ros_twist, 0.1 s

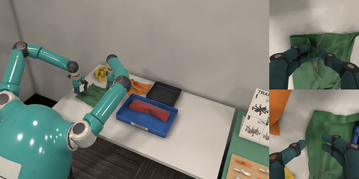R 636 -97 50, 0 0 -100, -100 4 0, 31, tips 0 -25 145, 12 23 146, -12 24 147. L 532 69 42, 24 -7 -97, 96 -16 25, 17, tips 0 18 145, 12 -17 147, -12 -17 146. Base. Camera -546 -745 1163, 71 29 -64, 42 -91 5

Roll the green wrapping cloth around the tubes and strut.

right_twist: {linear: {x: 0.000, y: 0.000, z: 0.000}, angular: {x: 0.00, y: 0.00, z: 0.00}}
right_gripper: {position: 0.032}
right_thumb: {thumb_x: 0.000, thumb_y: 0.000, thumb_z: 0.000}
right_index: {index_x: 0.000, index_y: 0.000, index_z: 0.000}
right_middle: {middle_x: 0.000, middle_y: 0.000, middle_z: 0.000}
left_twist: {linear: {x: 0.041, y: -0.004, z: 0.000}, angular: {x: 0.00, y: 0.00, z: 0.00}}
left_gripper: {position: 0.018}
left_thumb: {thumb_x: 0.000, thumb_y: 0.000, thumb_z: 0.000}
left_index: {index_x: 0.000, index_y: 0.000, index_z: 0.000}
left_middle: {middle_x: 0.000, middle_y: 0.000, middle_z: 0.000}
cmd_vel: {linear: {x: 0.000, y: 0.000}, angular: {z: 0.00}}
